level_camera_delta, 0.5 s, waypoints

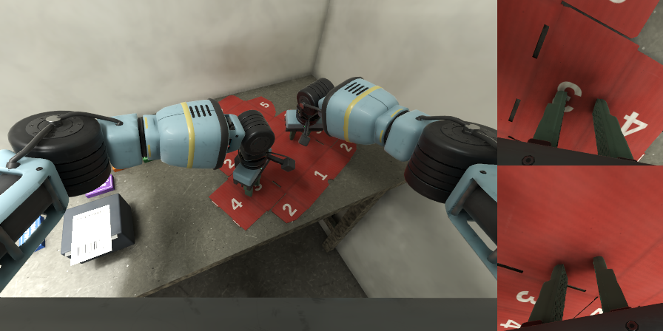R 164 529 540, -1 95 31, -100 0 -2, 30. L 11 531 341, 0 100 1, -50 1 -87, 30. Base. Head 0 52. Camera 546, 0 79 62, 100 0 0

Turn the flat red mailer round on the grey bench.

R490507448490524501500 L451506486500524500501 B499499500 E500499
